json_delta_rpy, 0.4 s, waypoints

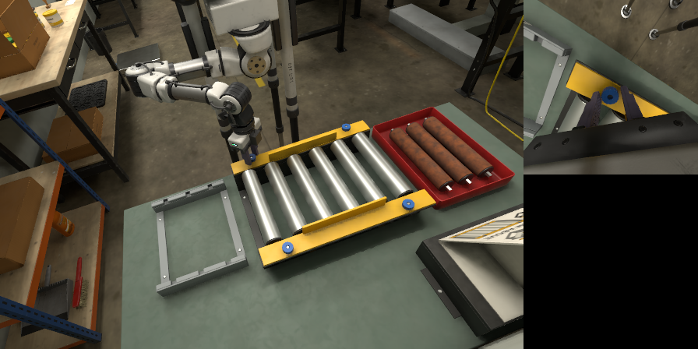R 496 -112 115, 0 1 -100, -70 71 1, 35. Base. Camera 1137 -170 768, -65 8 -76, 28 95 -15

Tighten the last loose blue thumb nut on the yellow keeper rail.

{"arm": {"position": {"x": 0.1, "y": 0.2, "z": -0.2}, "rotation": {"roll": -0.2, "pitch": -0.5, "yaw": 56.9}}}
